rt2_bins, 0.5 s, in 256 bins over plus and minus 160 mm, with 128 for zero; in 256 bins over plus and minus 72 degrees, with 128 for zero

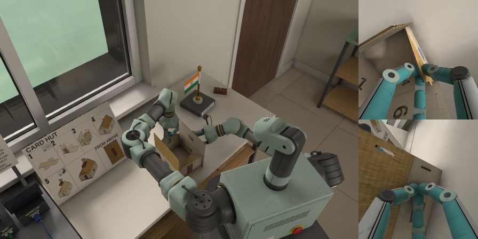R 578 48 64, 24 90 -36, -9 -35 -93, 0, tips 0 -7 146, 6 4 147, -6 4 147. L 591 146 125, -1 0 -100, 94 35 -1, 0, tips 0 14 143, 4 2 144, -5 1 144. Base. Camera -337 420 1239, 65 -23 -72, -33 -94 0

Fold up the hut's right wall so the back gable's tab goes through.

0 126 134 128 128 128 128 221 128 143 118 110 117 112 146 118 112 128 128 128 128 128 128 215 128 128 128 128 128 128 128 128 128 128 128 128
